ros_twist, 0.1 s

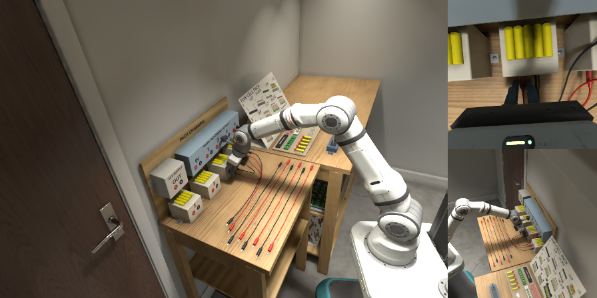R 644 -287 43, 32 -13 -94, -38 -92 0, 16. Base. Camera 454 681 821, 18 -81 -55, -98 -14 -12

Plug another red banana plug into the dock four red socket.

twist: {linear: {x: 0.000, y: 0.000, z: 0.000}, angular: {x: 0.00, y: 0.00, z: 0.00}}
gripper: {position: 0.021}
cmd_vel: {linear: {x: 0.000, y: 0.000}, angular: {z: 0.00}}
